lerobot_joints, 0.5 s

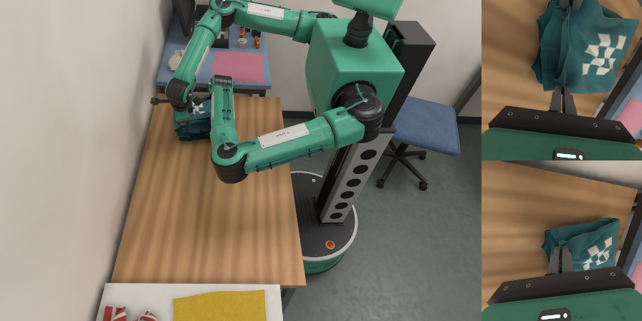R joints 99 9 -117 80 -85 82 57, 633 -55 98, 3 -30 -95, 19 -93 30, 3. L joints 77 15 -91 105 69 -72 103, 500 -97 90, 12 -29 -95, 18 -93 31, 4. Torso joints 627. Base. Camera 499 923 999, -8 -64 -76, -100 6 5
{"right_j1.pos": 98.9, "right_j2.pos": 9.3, "right_j3.pos": -116.9, "right_j4.pos": 80.1, "right_j5.pos": -85.0, "right_j6.pos": 82.4, "right_j7.pos": 57.3, "right_grip.pos": 3, "left_j1.pos": 77.2, "left_j2.pos": 14.9, "left_j3.pos": -90.9, "left_j4.pos": 105.0, "left_j5.pos": 69.3, "left_j6.pos": -72.5, "left_j7.pos": 102.9, "left_grip.pos": 4, "t1.pos": 627.4, "forward.pos": 0.0, "left.pos": 0.0, "turn_left.pos": 0.0}

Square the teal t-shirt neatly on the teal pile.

{"right_j1.pos": 98.9, "right_j2.pos": 9.7, "right_j3.pos": -117.1, "right_j4.pos": 82.0, "right_j5.pos": -85.3, "right_j6.pos": 82.1, "right_j7.pos": 58.8, "right_grip.pos": 0, "left_j1.pos": 76.9, "left_j2.pos": 14.9, "left_j3.pos": -91.0, "left_j4.pos": 104.9, "left_j5.pos": 69.1, "left_j6.pos": -72.3, "left_j7.pos": 102.9, "left_grip.pos": 6, "t1.pos": 627.4, "forward.pos": 0.0, "left.pos": 0.0, "turn_left.pos": 0.0}
